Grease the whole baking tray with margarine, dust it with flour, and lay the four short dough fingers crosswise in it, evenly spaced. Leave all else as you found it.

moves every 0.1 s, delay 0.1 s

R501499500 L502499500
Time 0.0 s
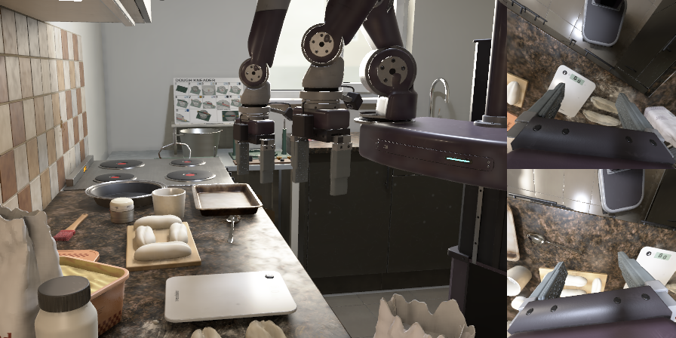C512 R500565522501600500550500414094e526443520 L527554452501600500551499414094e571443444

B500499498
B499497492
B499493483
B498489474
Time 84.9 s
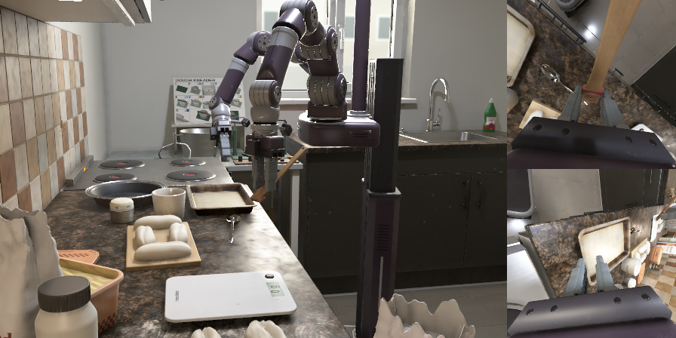C512 R476581666513573433514432428020e507481717 L510578542499600496566497425035e534471588

L536496459496487504500
L536497459496487503500
L536496459496487503500
L534496461496488504500
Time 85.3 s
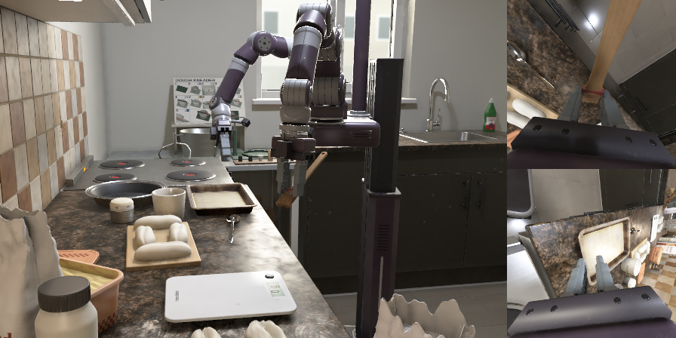C512 R476581666513573433514432428020e507481717 L524577525495599491578499438035e543475581

L533497464496488504500
L529497469496490503500
L523497475497492502500
L516498482498494501500
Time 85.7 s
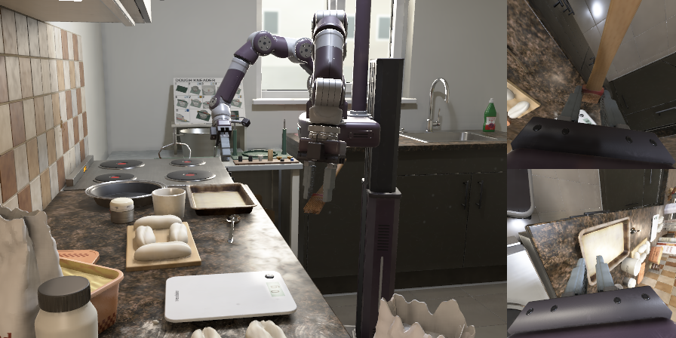C512 R477580666513573433514432428020e507481717 L537575510491599485587501451035e550480575

L511498488498496501500
L506498495
hold
L501499501
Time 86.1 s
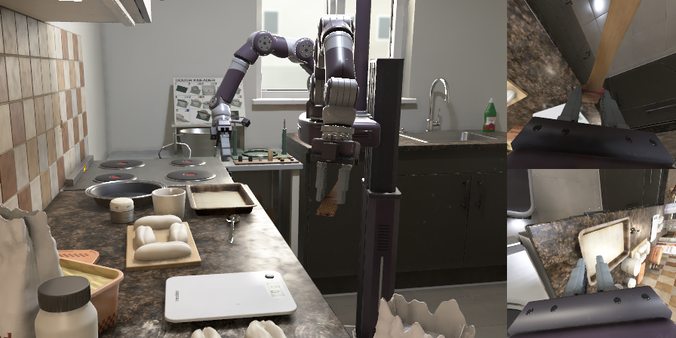C512 R477580666513573433514432428020e507481717 L541575506491598483590501455035e552481574

hold
hold
B498502498
B495506494
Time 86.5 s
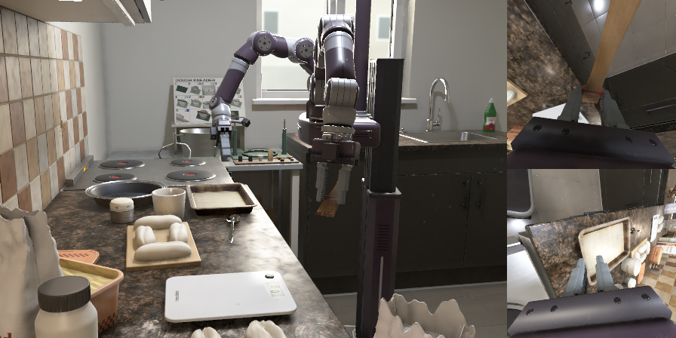C512 R477581666513573433513432428020e507481717 L540575505491598483589501455035e552481574

B490510489
B486515485
B483519481
B479523477
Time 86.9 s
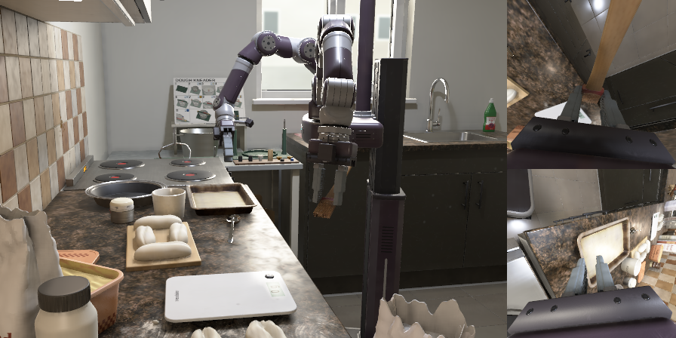C512 R481580664510573433511432428020e513481713 L537575501490598483587501452035e552482568

B475527473
B472531468
B469535465
B466539462
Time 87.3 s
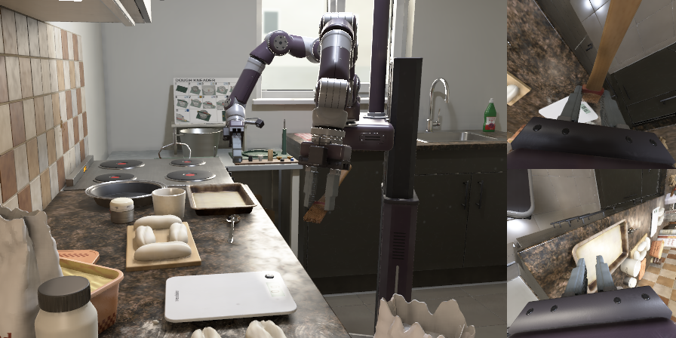C512 R489581659504573432504432427020e526481705 L531575491489598484583501444035e551481557

B463542458
B461545455
B459547453
B457550450
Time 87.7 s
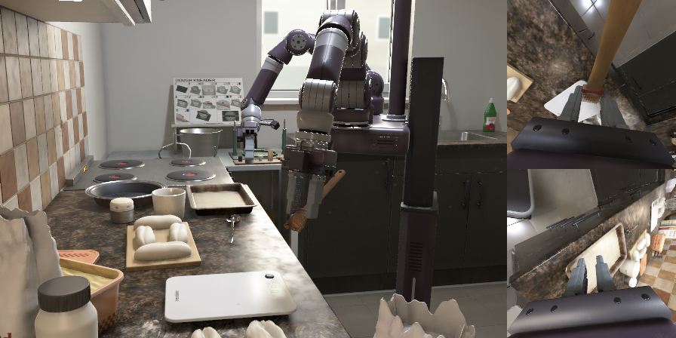C512 R500581650495573432494432427020e542481691 L519575478487598486575501434035e548481541

B455552448
B453554447
B452556446
B452557445
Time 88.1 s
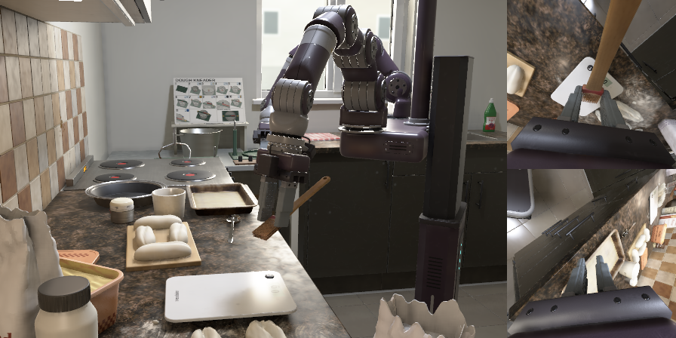C512 R511580637484573434483432429020e559481671 L504575464485598488563501423035e542482522

B451557444
B450558442
B451558442
B452556444
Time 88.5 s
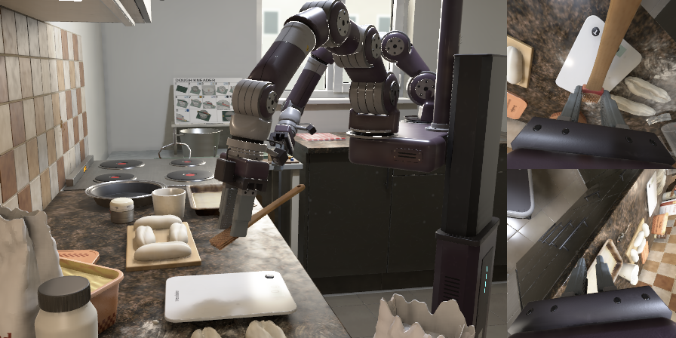C512 R521580622473573437471432433020e574481647 L485575453483598491549501413035e532481504

B452556445
B452556445
B454554447
B456551449
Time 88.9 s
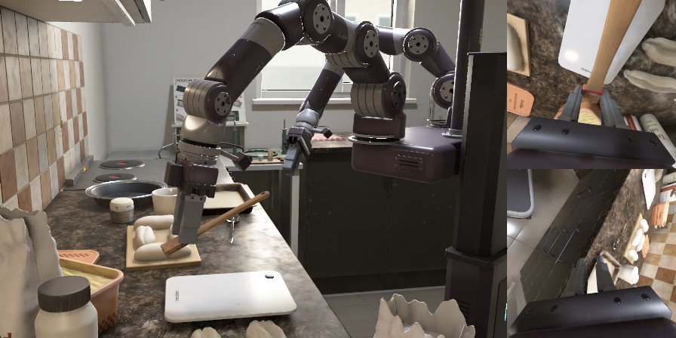C512 R528580606463573443461432438020e584481622 L465575445482598494535501406035e520481487

B456550450
B459547454
B461545456
B464541459
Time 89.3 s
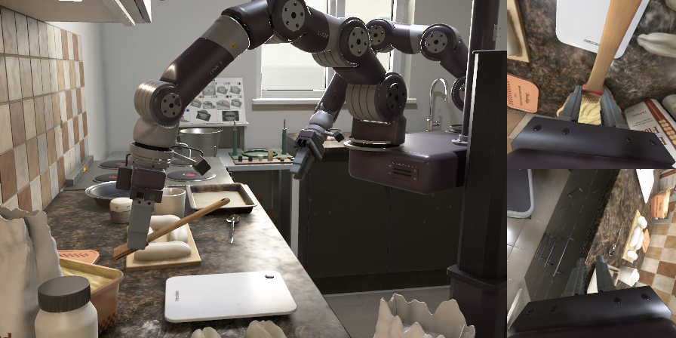C512 R532580590455573449452432445020e590481600 L445575440481598497520501402035e507481475

B466538462
B469534465
B473531469
B476527473
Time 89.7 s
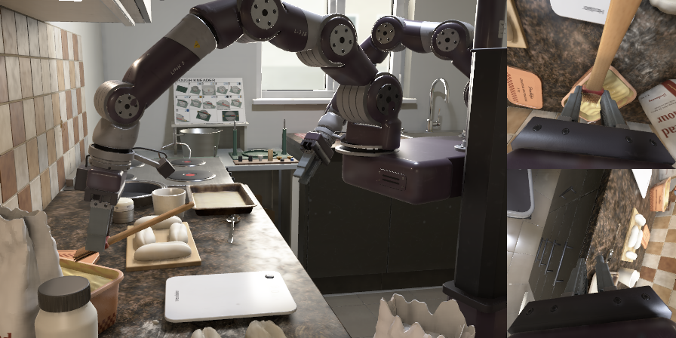C512 R533580580451573453447432449020e592481582 L433575439481598499511501401035e497481467

B480523477
B483518481
B487514486
B491510490
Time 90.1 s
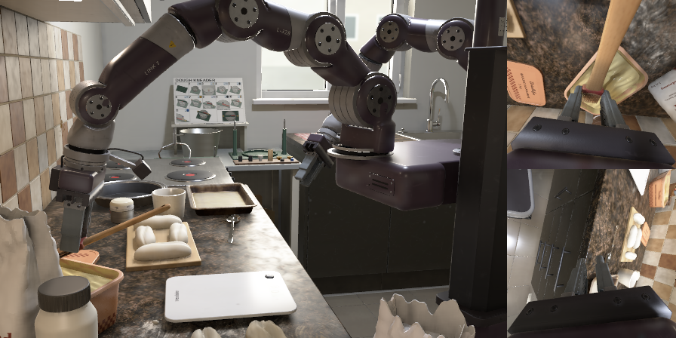C512 R533580574448573456444432453020e593481573 L424575439481598500505501400035e490481463

B495505494
hold
hold
hold
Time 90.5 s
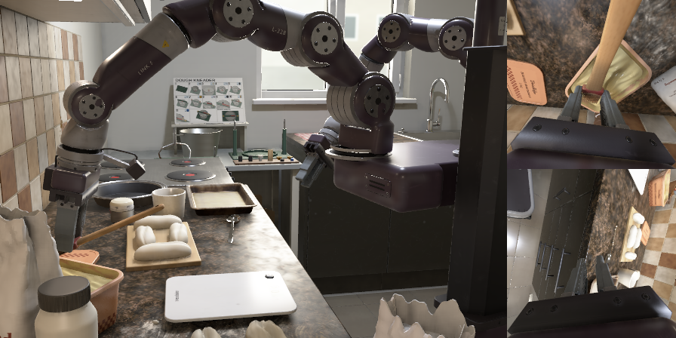C512 R534580573447573457444432453020e593481571 L424575440481598500504501400035e489481463

hold
hold
hold
hold
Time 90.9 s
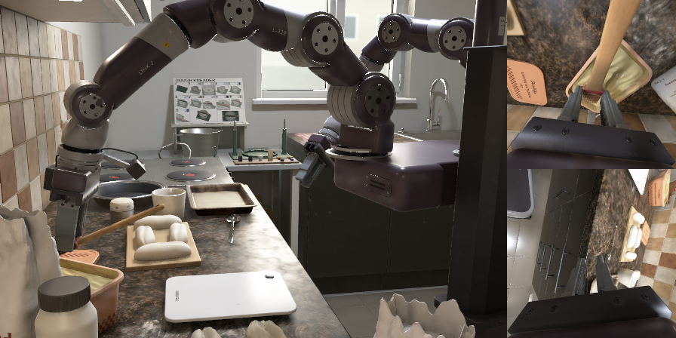C512 R534581573448573457444432453020e593481571 L424575440481598500504501400035e489481463

hold
L502501491500499500500
L502505481499498500500
L502510480499498500500
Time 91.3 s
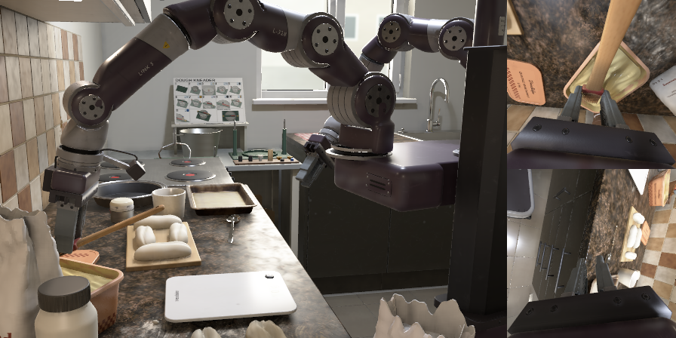C512 R534581573448573456444432453020e593481571 L424576436481598499506500400035e489483461

L502514486
L502513493500499500500
L502509498
L502504500
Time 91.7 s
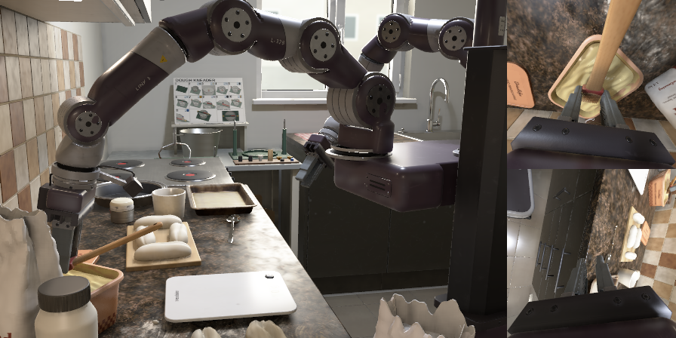C512 R534581573448573457444432453020e593481571 L424582432481598499507500400035e488487458

hold
hold
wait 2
L501500500
L500502500
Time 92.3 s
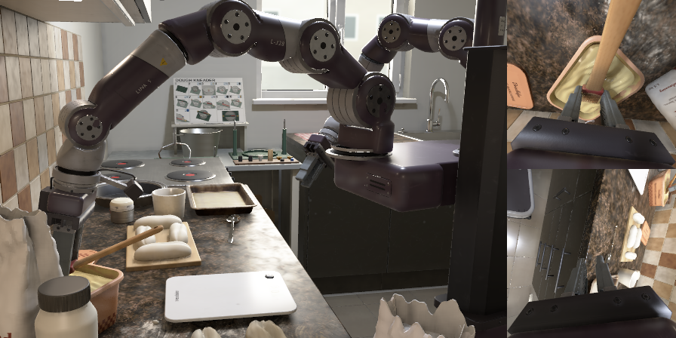C512 R534581573448573457444432453020e593481571 L424583432481598499507500400035e488488458

L500504499
L501504499
L501505500
L502505500
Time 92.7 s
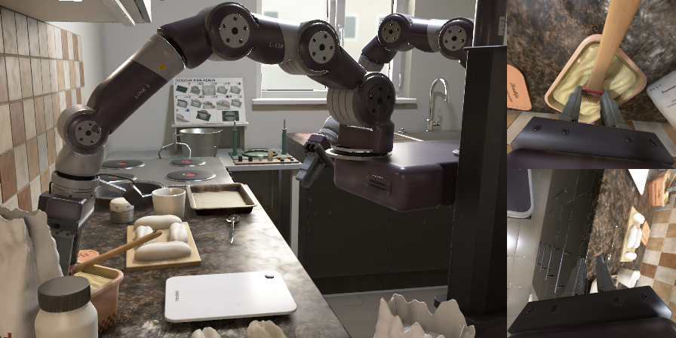C512 R534580573448573457444432453020e593481571 L424585432481598499507500400035e487490458

L502498500
L501497500500500500500
hold
hold
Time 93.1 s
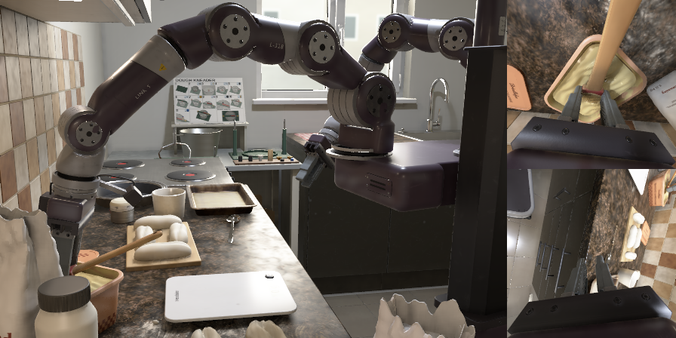C512 R534581573448573457444432453020e593481571 L424585432481598499507500400035e487490458

hold
hold
L505499500
L508500500
L510500501
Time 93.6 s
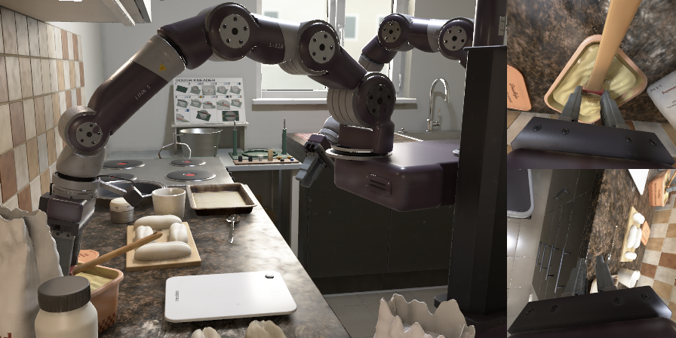C512 R534581573448573457444432453020e593481571 L425585432481598499507500400035e488489458

L511499501
L512499501
L512499501
L509495500
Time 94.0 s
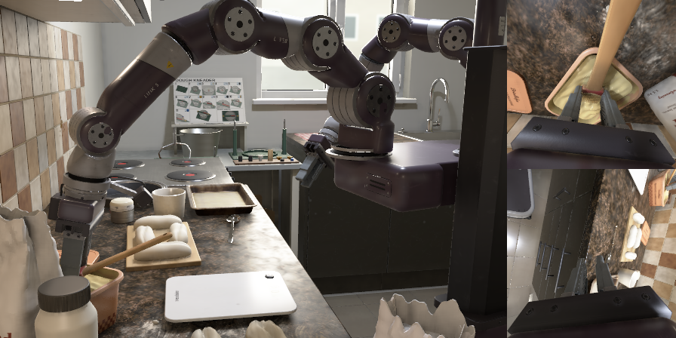C512 R534581573448573456444432453020e593481571 L429585432481598498507500400035e490486458

L506492500
L505494500
L503497500
hold
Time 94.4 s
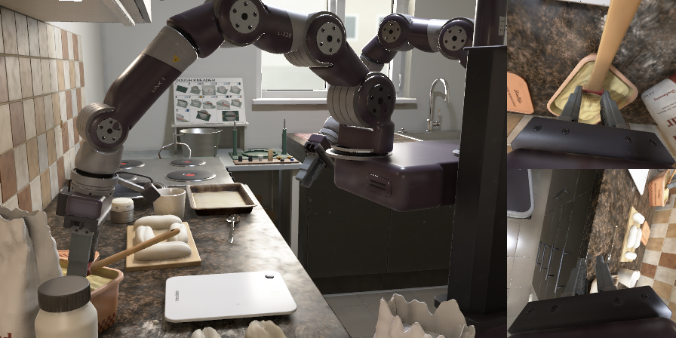C512 R534581573448573457444432453020e593481571 L431583432481598499507500400035e491483458

hold
L501486501
L504474504500501500500
L512473517499504498500
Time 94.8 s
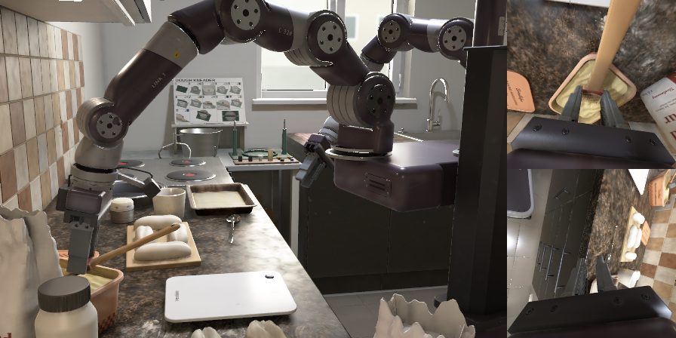C512 R534581573448573457444432453020e593481571 L432577434481598498506500400035e493480459

L520481531499508497500
L525488541499510496500
L528493545499511495500
L529496547499511495500
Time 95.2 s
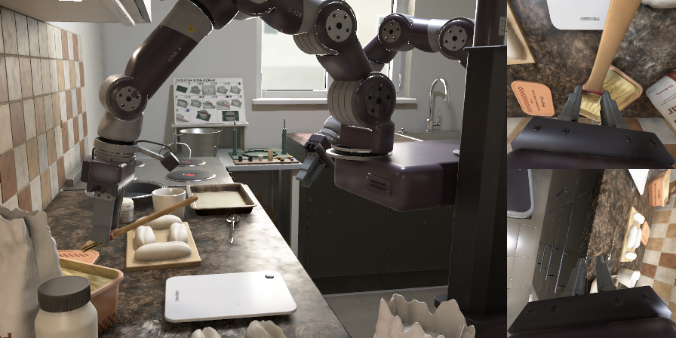C512 R534581573448573456444432453020e593481571 L440573448485599498493497400035e498469468

L529497546499511495500
L529496546499511495500
L529496546499511495500
L529496546499511495500
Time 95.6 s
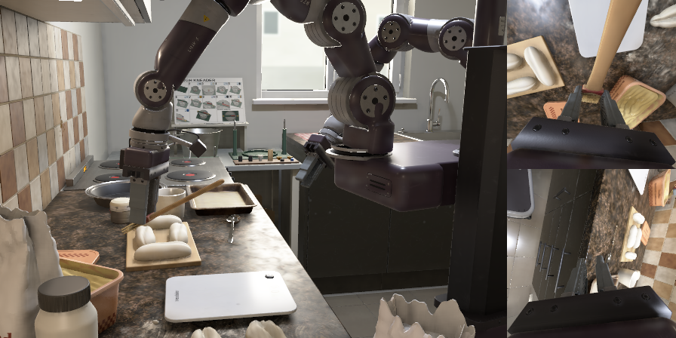C512 R534581573448573456444432453020e593481571 L452571468491600497478495403035e503462479

L529496546499512495500
L529496546499512495500
L529496546499511495500
L529497546499511495500
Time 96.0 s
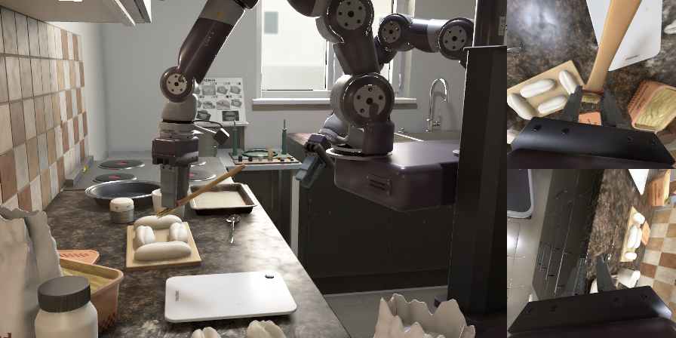C512 R534581573448573456444432453020e592481571 L464570487496600495462494408035e509457490

L529497546499511495500
L529496546499511495500
L529496546500511495500
L530496546500512495500
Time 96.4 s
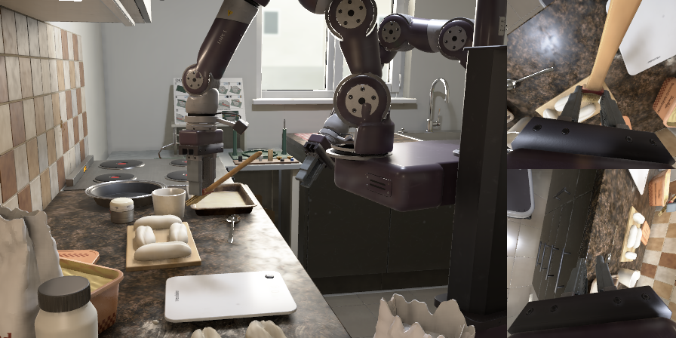C512 R534581573448573456444432453020e592481571 L475569506501600493447495415035e514455500

L529496545499511495500
L529496545499511495500
L529496545500511495500
L528496544500511495500
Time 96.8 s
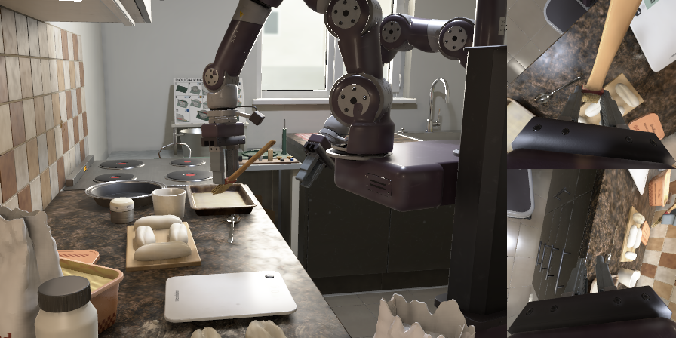C512 R534581573448573456444432453020e592481571 L487567525506599489434496425035e519454509

L526496541499510495500
L523496535500508496500
L519497528500507497500
L514498520500505497500
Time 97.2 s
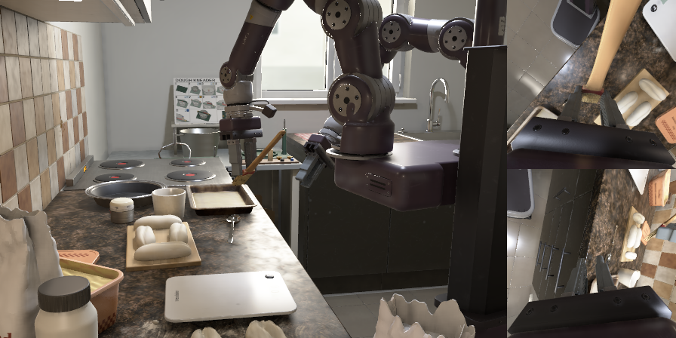C512 R534581573448573456444432453020e592481571 L496566540509599487425498434035e523455517

L510498513500504498500
L505499507
hold
hold
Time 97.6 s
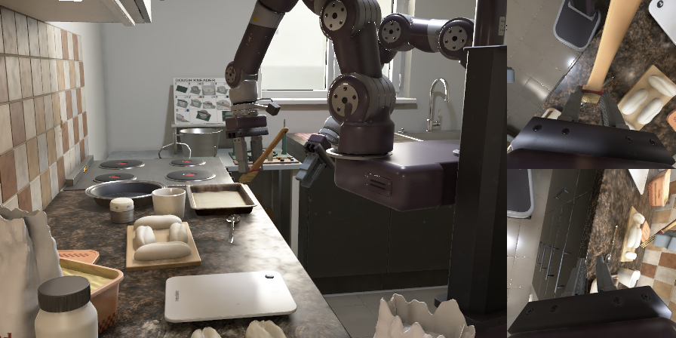C512 R534581573448573456444432453020e592481571 L498566544511598486422500437035e523456520

hold
B501499501
B504496504
B508492508
B512488513
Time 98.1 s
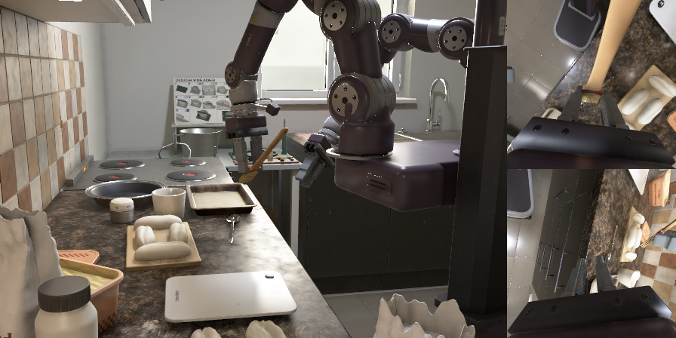C512 R533580574448573456444432453020e592481573 L498566544511598487423500436035e524456521

B516484518
B520480522
L502499500 B525476526
B529472530
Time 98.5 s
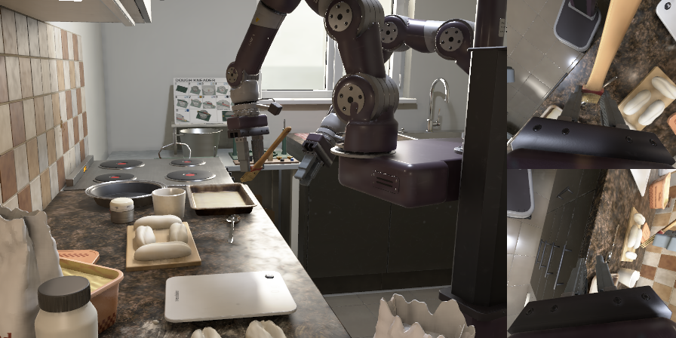C512 R533581580450573453447432450020e592481583 L500566548512598487427500432035e527456527

B532469534
B535466538
B539463541
B542460544
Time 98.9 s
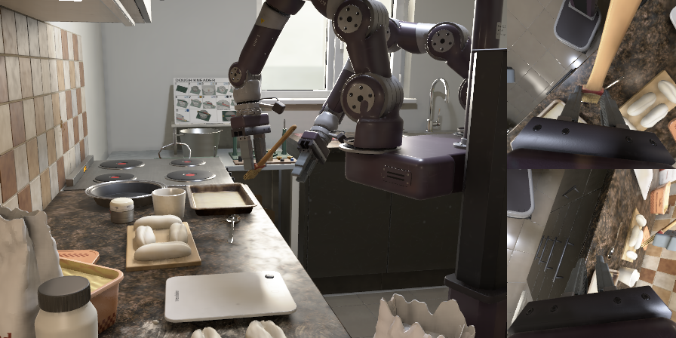C512 R531580591456573448452432444020e589481601 L502566555513598488434500425035e530456538

B545458547
B548456550
B550454552
B551452553
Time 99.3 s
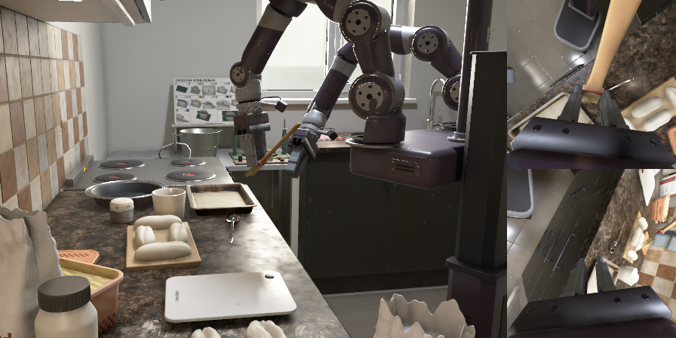C512 R527580605463573443461432438020e582481624 L503566566514598490446500416035e534456553

B553450555
B554450556
B556449558
B555449557
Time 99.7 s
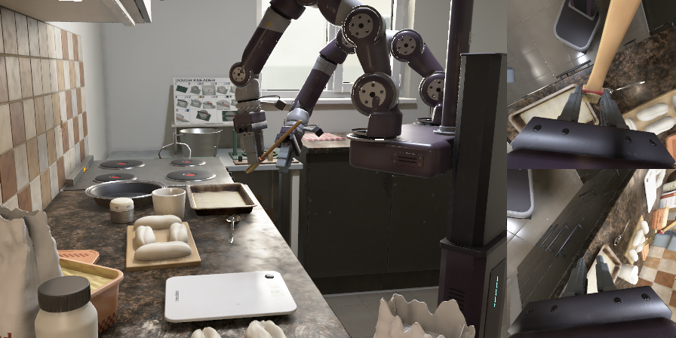C512 R520580621473573437471432433020e571481649 L502566578516599493460500408035e535456571

B555449557
B555450557
B555450556
B553451555
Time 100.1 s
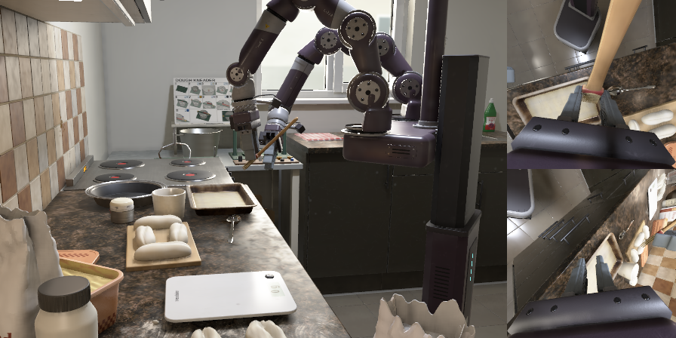C512 R509581636484573434483432429020e555481672 L499566591517598495476500403035e532456589

B552452554
B551453553
B548455550
B546457548
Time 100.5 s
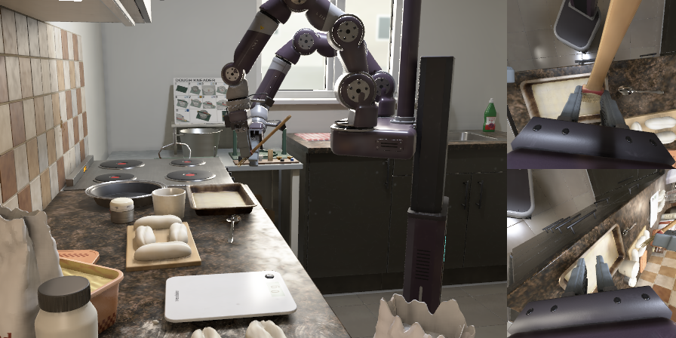C512 R497581648495573432495432427020e537481690 L494566602517598498492500400035e528455605

B543459546
B540462543
B537465539
B534468535
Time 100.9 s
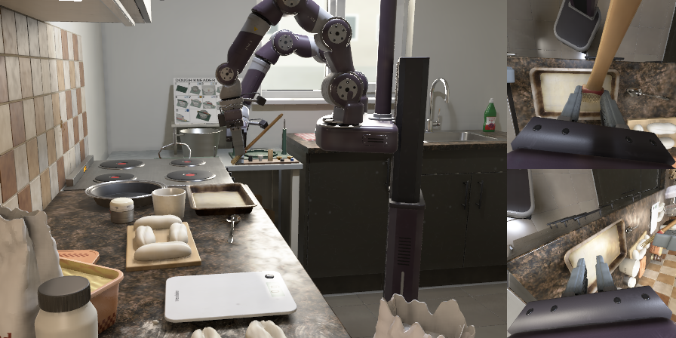C512 R486581656504573432504432427020e521481703 L489566610517598500505500400035e523455617

B530471531
B526475527
B522479523
B518483519
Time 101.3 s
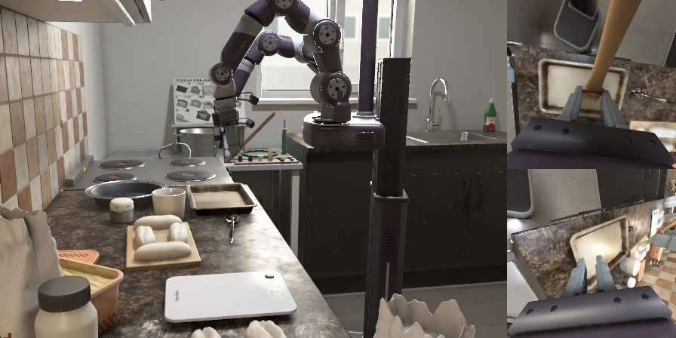C512 R477581661510573432511432428020e509481711 L485566616517598502514499401035e518455625

B513486515
B509490511
B505495506
hold
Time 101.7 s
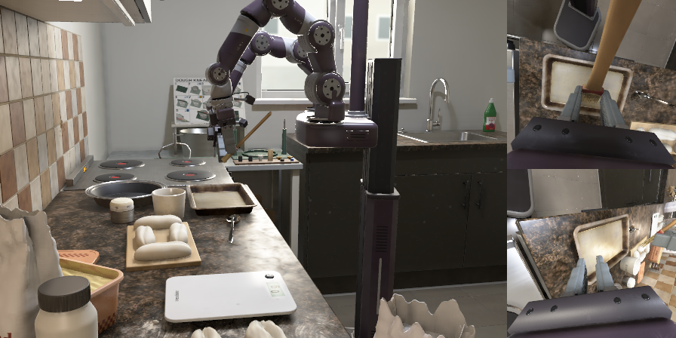C512 R474581663513573433514432428020e504481713 L483566618517598503518500402035e516455628

hold
R498508493
R495517489499501500500
R493525487
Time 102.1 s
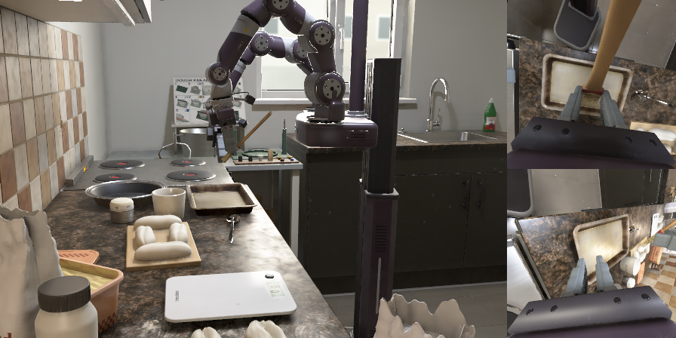C512 R473583661513573433514432428020e503485711 L483566617517598503518500402035e516455628

R494528488499501500500
R497528492
R500524497
R501517500
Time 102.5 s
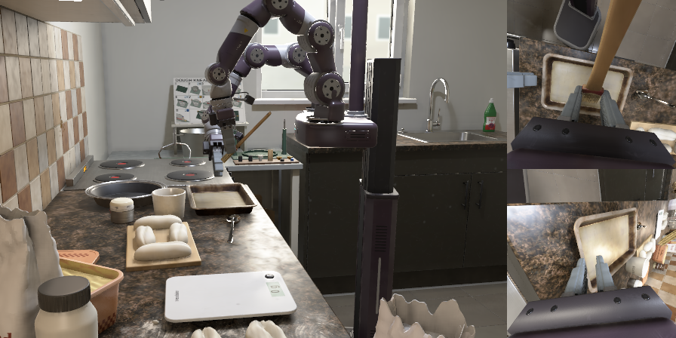C512 R471595656513572432513431429020e499496708 L483566617517598503518500402035e516455628

R501511501
R500505501
R501502501
hold
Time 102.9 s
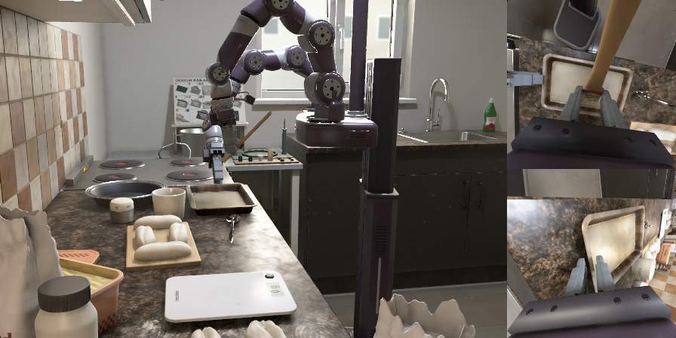C512 R471599656513572432513431429020e498498708 L483566617517598503518500402035e516455628

hold
hold
R500501502499500500500
R500504502499499500500
R500505502
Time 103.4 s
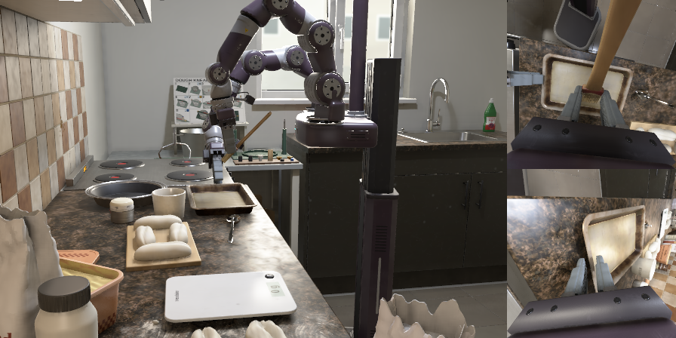C512 R470600657513572432513431429020e498500708 L483566617517598503518500402035e516455628

R500505501
R501505501
R501505501
R501505501
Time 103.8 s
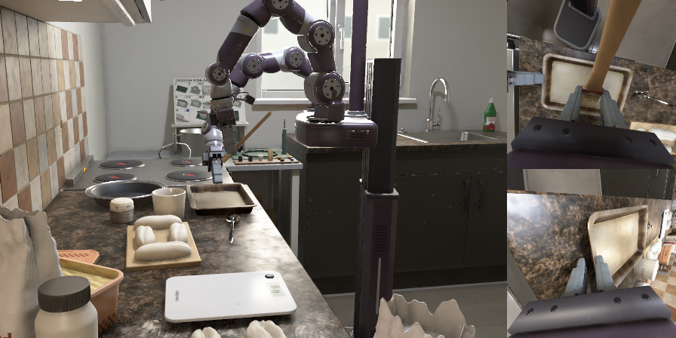C512 R470602657513572431513430430020e497502708 L483566617517598503518500402035e516455628

R501506501
hold
hold
hold
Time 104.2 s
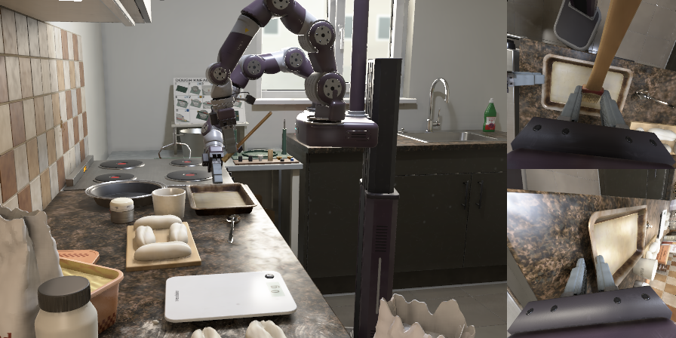C512 R470602657513571430513429431021e497503709 L483566618517598503518500402035e516456628

hold
hold
L500509495500500499500
L499521488501500497500
L499532481502500496500
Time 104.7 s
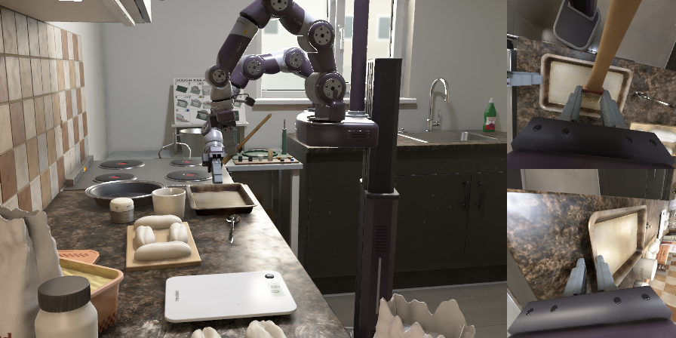C512 R470602657513570430513429431021e497503709 L483570615519598504518500402035e512459625

R502505500 L498538478502500495500
L499539478501500495500
L500537481501500496500
L501533486
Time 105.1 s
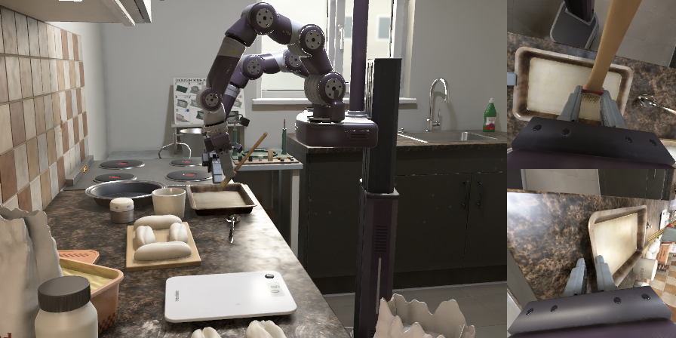C512 R470602657513571430513429431021e497502709 L482587606527596507519502402035e501472616

L501527491
L501520495
L501513498
hold
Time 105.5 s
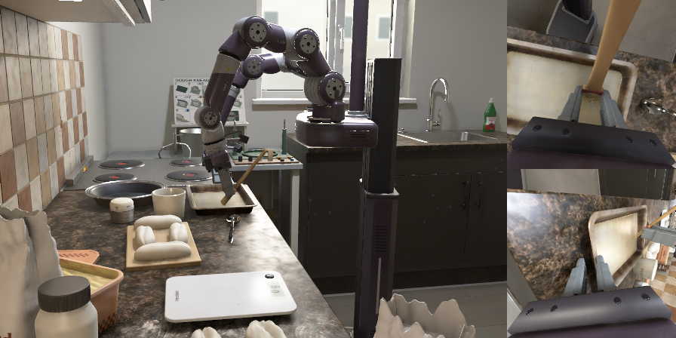C512 R470602657513571431513429431021e497502709 L483596603527596507519502402035e498480613

L500500500500500500500
hold
hold
L503500501
